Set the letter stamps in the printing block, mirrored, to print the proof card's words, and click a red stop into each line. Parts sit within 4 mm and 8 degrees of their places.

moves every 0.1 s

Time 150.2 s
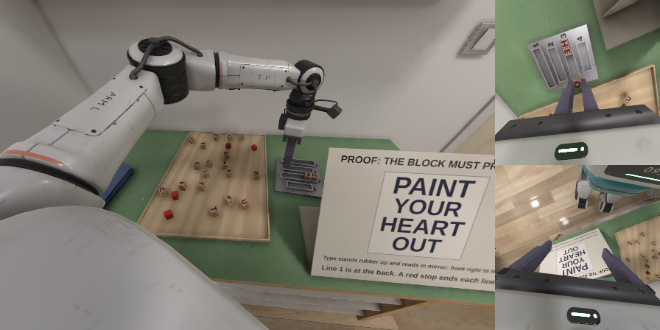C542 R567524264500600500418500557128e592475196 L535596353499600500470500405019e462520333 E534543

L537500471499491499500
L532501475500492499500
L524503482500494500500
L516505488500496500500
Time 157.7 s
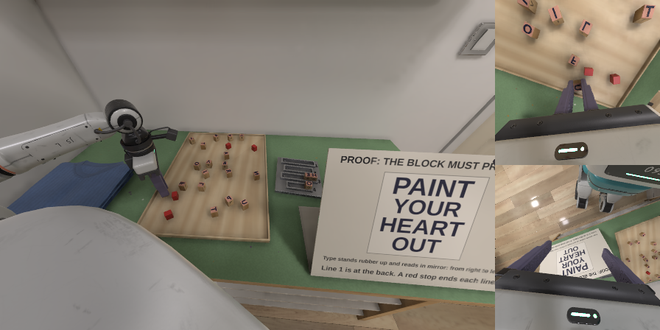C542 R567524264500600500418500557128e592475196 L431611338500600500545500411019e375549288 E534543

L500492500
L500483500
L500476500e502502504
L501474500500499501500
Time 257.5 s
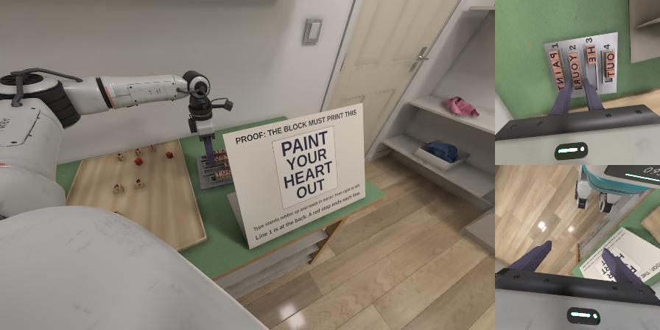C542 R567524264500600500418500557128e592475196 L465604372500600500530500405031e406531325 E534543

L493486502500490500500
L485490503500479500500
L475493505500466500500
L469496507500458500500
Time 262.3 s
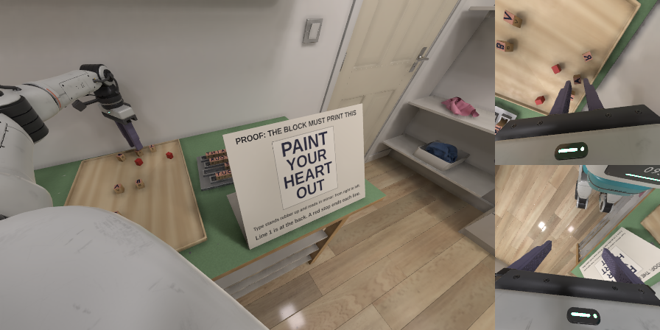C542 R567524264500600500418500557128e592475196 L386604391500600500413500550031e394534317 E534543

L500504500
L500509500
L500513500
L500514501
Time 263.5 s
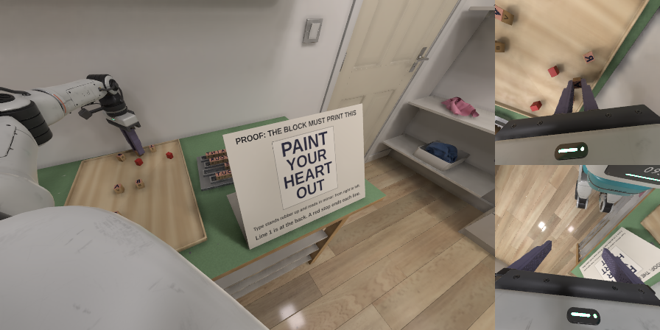C542 R567524264500600500418500557128e592475196 L386611391500600500413500550019e395536317 E534543

L500491500
L500483500
L500476500
L501474500500501500500
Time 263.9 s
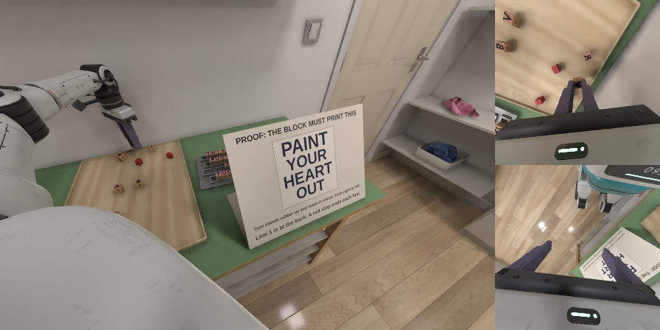C542 R567524264500600500418500557128e592475196 L386603391500600500413500550019e394535317 E534543

L506478499500506500500
L512484496500515500500
L522489493500528501500
L531493490500539501500
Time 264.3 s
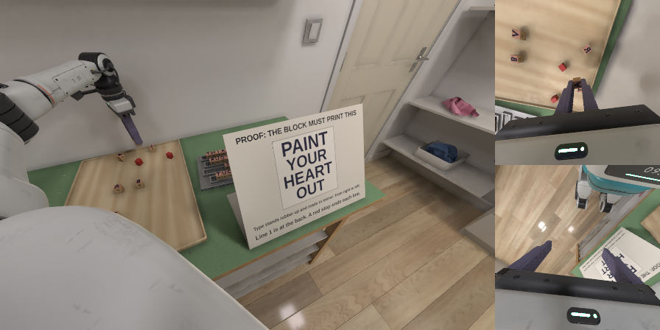C542 R567524264500600500418500557128e592475196 L391597390500600500428499569019e392534314 E534543

L535497490499544500500
L535499489499544499500
L536500489499544499500
L536500489500544500500
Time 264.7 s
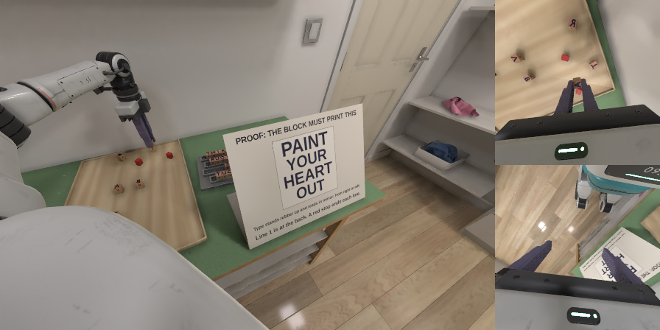C542 R567524264500600500418500557128e592475196 L409596384500600500494500600019e390535312 E534543

L536500490500545500500
L535500490500545500500
L536500490499544500500e504496502
L536500489499544500500e505495504
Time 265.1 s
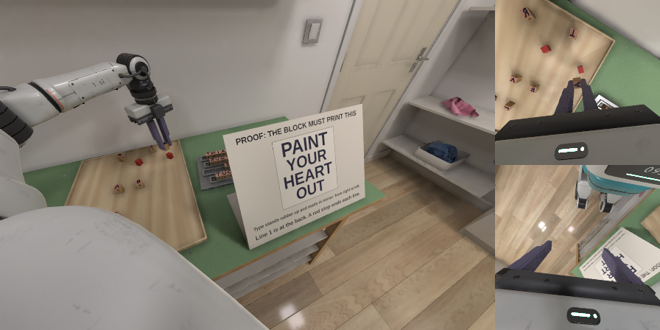C542 R567524264500600500417500556128e592476196 L424596380499600500558500581019e390535313 E534543

L536500489500544499500e505496504
L535500489500544499500e506497506
L535499490500545500500e508497508
L536500490500545500500e510495509
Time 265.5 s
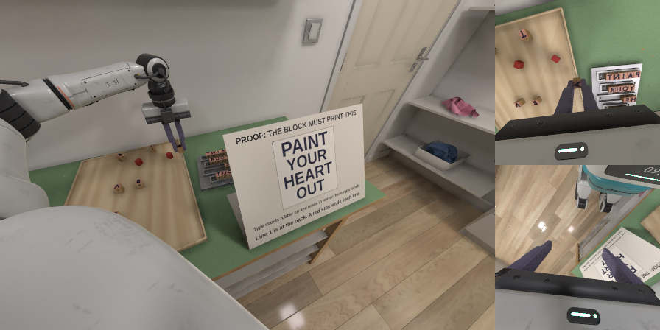C542 R567524264500600500418500557128e592475196 L440596375500600500596500526019e393533315 E534543

L536501489500544500500
L535500489500544500500
L535500489499545500500
L536500490499545500500
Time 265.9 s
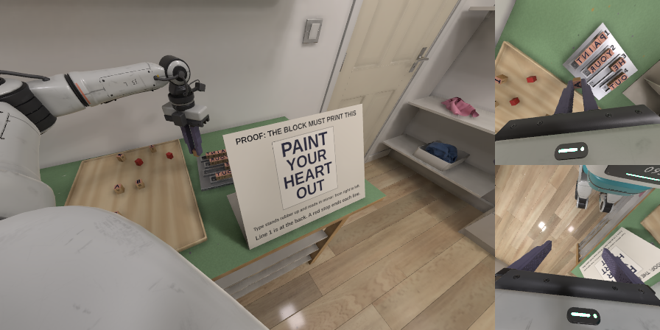C542 R567524264500600500418500557128e592475196 L455596370499600500592500460019e398531320 E534543

L535500490500544500500
L534500490500543499500e517493511
L531499490500539499500
L527499492500534500500
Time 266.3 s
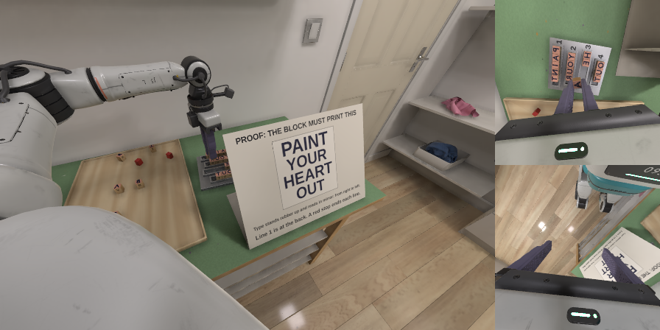C542 R567524264500600500418500557128e592475196 L469595366500600500552500414019e405528324 E534543

L520503494500526500500
L514505496500517500500
L508508498500509499500
L503509499500504499500
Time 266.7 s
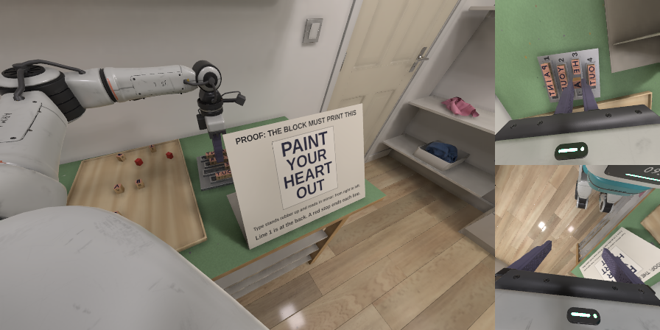C542 R567524264500600500418500557128e592475196 L475598364500600500531500405019e409528327 E534543

L500508500
L500505500500500500500
L500503500
hold
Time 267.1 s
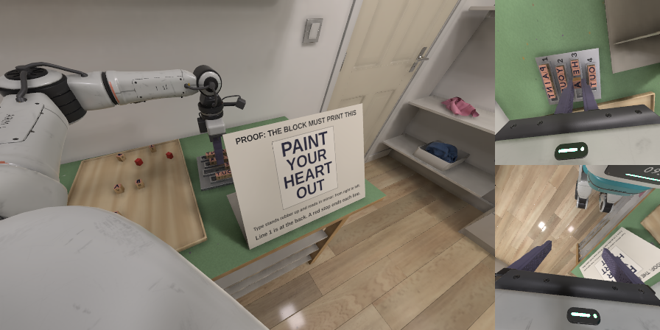C542 R567524264500600500418500557128e592475196 L475600364500600500530500405019e409529327 E534543

hold
hold
L499503500
L499507500
L500511499
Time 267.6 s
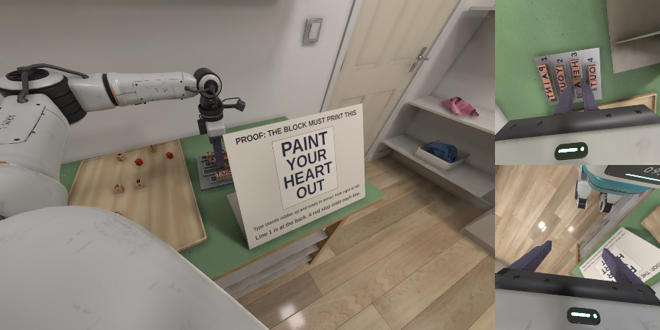C542 R567524264500600500418500557128e592475196 L474602364500600500530500405019e409529327 E534543

L500513500
L500512500
L501510501
L502508501
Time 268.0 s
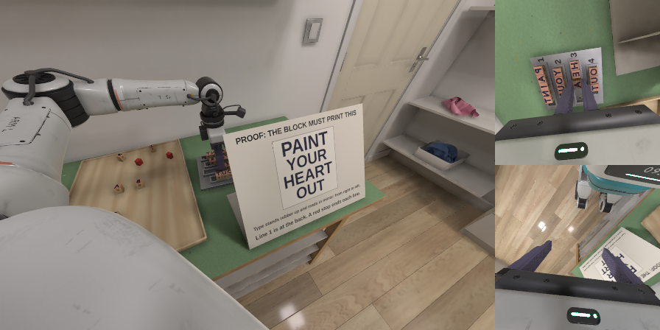C542 R567524264500600500418500557128e592475196 L475607364500600500530500405019e410531327 E534543

L502506501
L501504500
L501503500
hold
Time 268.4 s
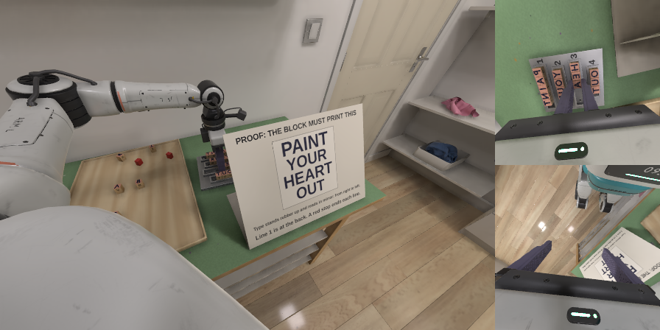C542 R567524264500600500418500557128e592475196 L475609364500600500530500405019e410531327 E534543

L500501500
hold
hold
L500500500500500500512
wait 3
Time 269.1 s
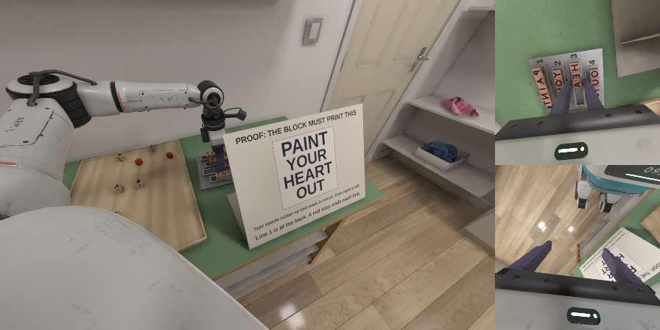C542 R567524264500600500418500557128e592475196 L475609364500600500530500405031e410531327 E534543

hold
hold
L500497500
L500492500
L500488500
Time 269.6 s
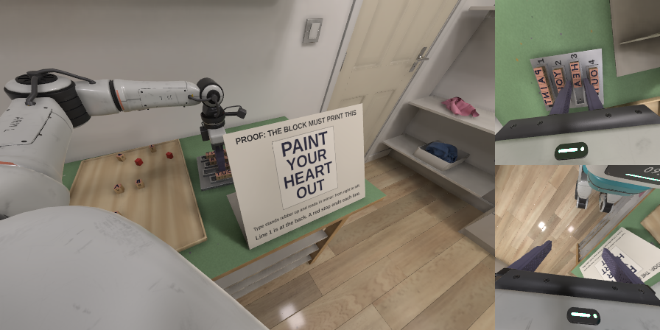C542 R567524264500600500418500557128e592475196 L475607364500600500530500405031e410531327 E534543

L500485500
L495484501500499500500
L485486502500496501500
L469490504500491500500e479498487
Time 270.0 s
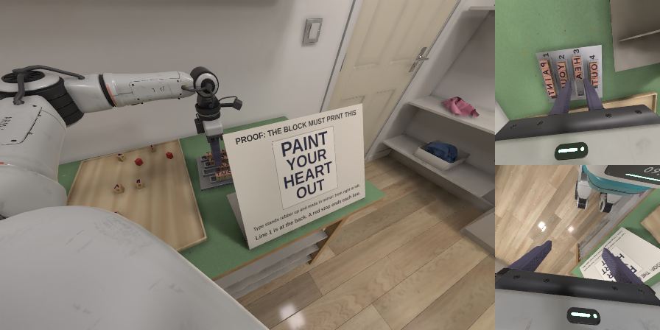C542 R567524264500600500418500557128e592475196 L471601365500600500534500406031e408530326 E534543

L450493507500486500500
L438496509500483500500
L435499510500482500500
L435500510500482500500
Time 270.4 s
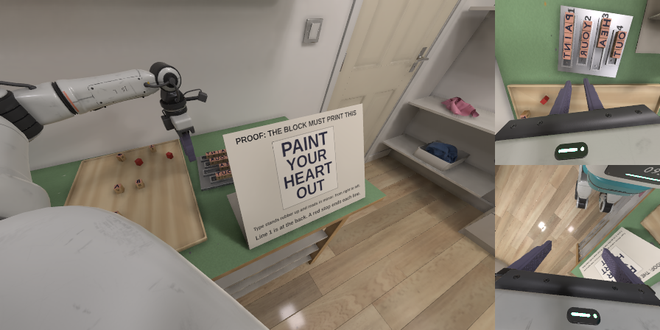C542 R567524264500600500418500557128e592475196 L444599369501600500557500418031e394533316 E534543

L435500510499482501500
L435500510499482501500
L435500509500481501500
L435500509500481501500
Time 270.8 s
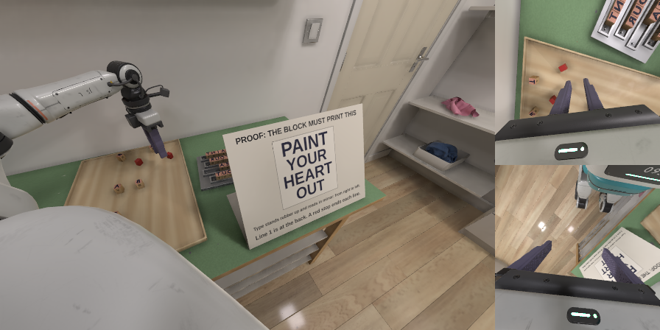C542 R567524264500600500418500557128e592475196 L416599373501600500578499437031e385537306 E534543

L436500510500482501500
L436501510500482501500
L436500510501482501500
L439500509501483501500
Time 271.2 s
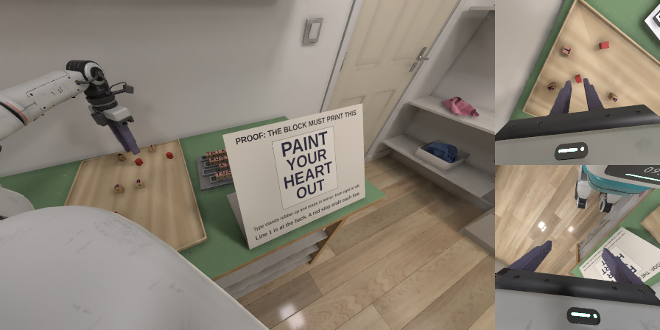C542 R567524264500600500418500557128e592475196 L391599377501600500590499457031e382538303 E534543

L446500509500485501500
L457502507500488501500
L470504506501492502500
L481506505501495502500
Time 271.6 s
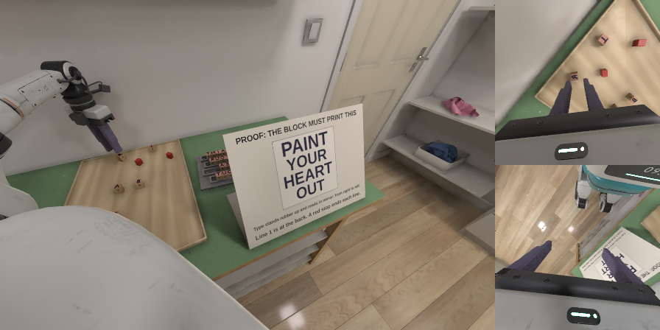C542 R567524264500600500418500557128e592475196 L371600380501600500597499476031e385537306 E534543

L491509503
L497510502500499501500
L499507501
L500504500
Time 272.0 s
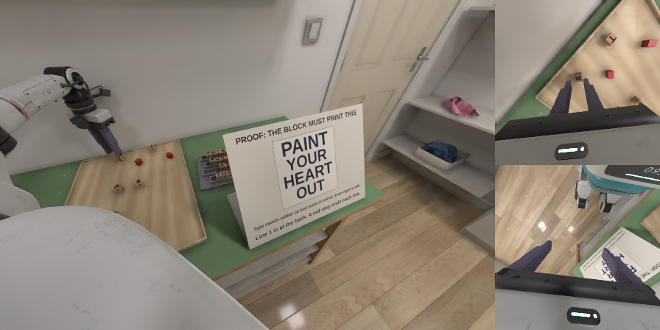C542 R567524264500600500418500557128e592475196 L370604381500600500597500477031e386537307 E534543

hold
L500501500
hold
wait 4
L501499500
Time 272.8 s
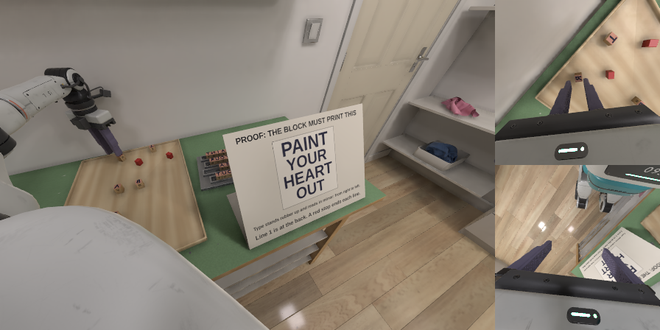C542 R567524264500600500418500557128e592475196 L370604381500600500597500477031e385537307 E534543

hold
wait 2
L501499501
L502499502
L503499502
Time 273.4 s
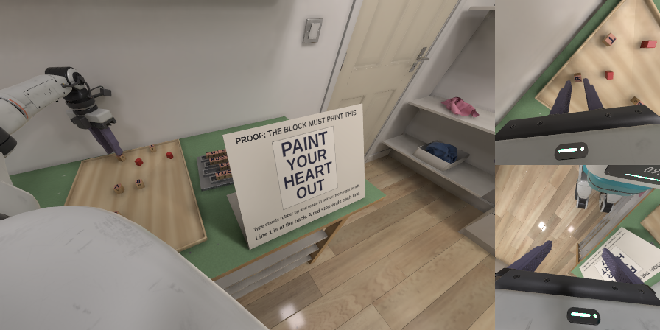C542 R567524264500600500418500557128e592475196 L370604381500600500597500477031e386537307 E534543

L503500502
hold
L501501501
hold
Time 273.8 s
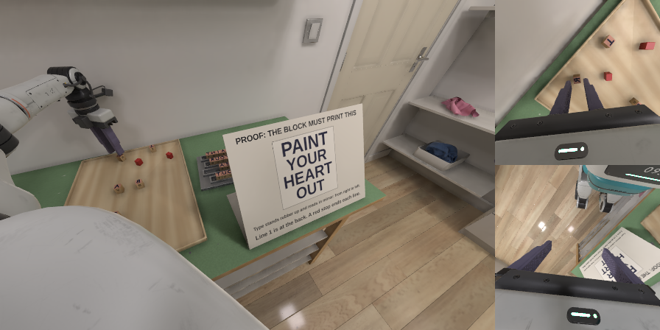C542 R567524264500600500418500557128e592475196 L371604382500600500597500477031e386537308 E534543

L500501500
hold
hold
hold
L500505500
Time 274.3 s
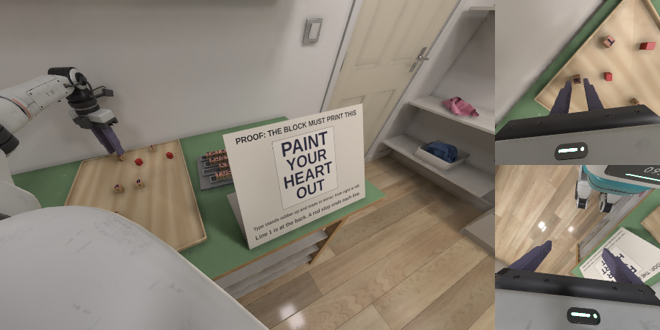C542 R567524264500600500418500557128e592475196 L371604382500600500597500477031e386537308 E534543

L500510500
L500513500
L499514500
L500511500
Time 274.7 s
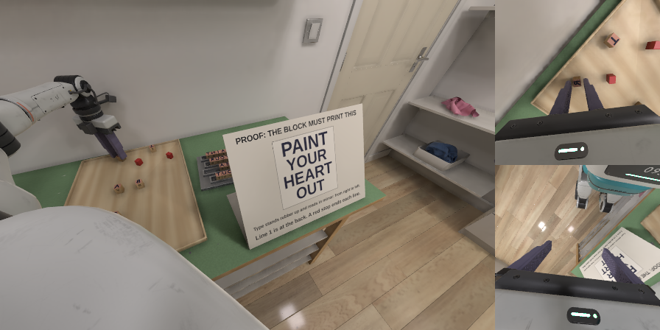C542 R567524264500600500418500557128e592475196 L371610382500600500597500477031e386537308 E534543

L500506500500500500469
hold
hold
hold
